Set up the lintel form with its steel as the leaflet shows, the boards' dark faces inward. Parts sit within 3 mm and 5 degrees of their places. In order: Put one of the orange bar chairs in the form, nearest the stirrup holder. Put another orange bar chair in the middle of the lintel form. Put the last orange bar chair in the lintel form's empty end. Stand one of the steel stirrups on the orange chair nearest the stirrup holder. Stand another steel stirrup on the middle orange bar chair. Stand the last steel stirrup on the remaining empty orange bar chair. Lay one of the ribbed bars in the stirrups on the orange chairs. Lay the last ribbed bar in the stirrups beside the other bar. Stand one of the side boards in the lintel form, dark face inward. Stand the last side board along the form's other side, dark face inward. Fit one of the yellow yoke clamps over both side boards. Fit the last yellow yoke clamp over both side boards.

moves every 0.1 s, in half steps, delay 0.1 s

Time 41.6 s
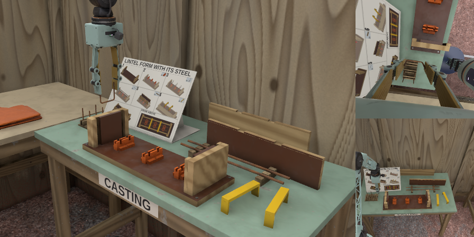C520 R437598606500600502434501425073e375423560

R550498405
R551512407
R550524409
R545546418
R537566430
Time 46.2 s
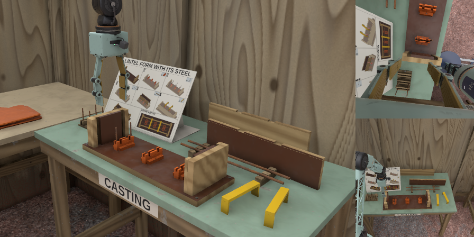C520 R439605596501600498433500426098e379425561

R446510590
R446516590
R447524586
R451532581
R458542566
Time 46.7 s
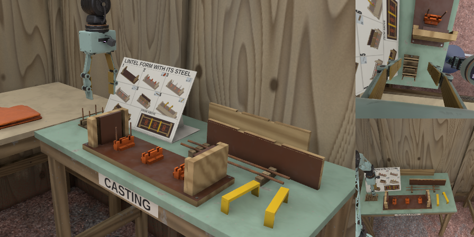C520 R425608620501600498433499426098e375428576

R467548550
R482544530
R491534514
R498522506
R497512501
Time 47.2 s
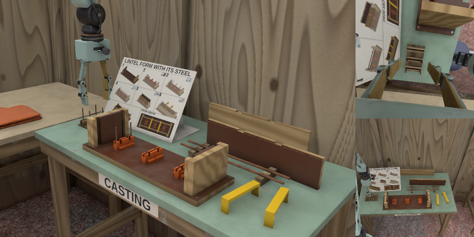C520 R419619630500600499433499426098e378434585

R498506499
R500502500
hold
hold
R500516500
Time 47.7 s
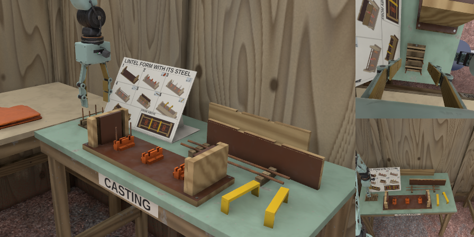C520 R419620630500600500433500426098e378434585

R499534497
R498546499
R500548500
R500542500
R500528500
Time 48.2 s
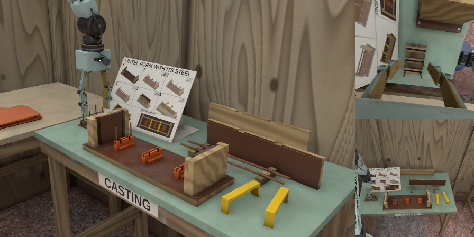C520 R419630630500600500433499426098e384441592

R500512500
hold
hold
R500500500500500500468
hold
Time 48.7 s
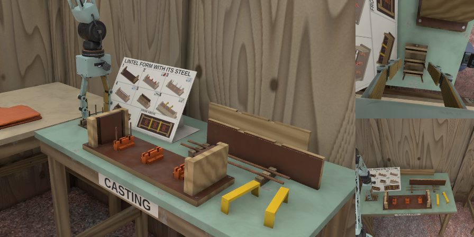C520 R419633630500600500433500426098e385442593

hold
hold
hold
hold
R498500499500500500492
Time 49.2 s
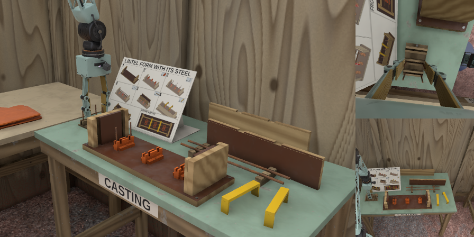C520 R419633630500600500433500426073e385442593

hold
R500500500
hold
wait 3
R500478500
R501452498
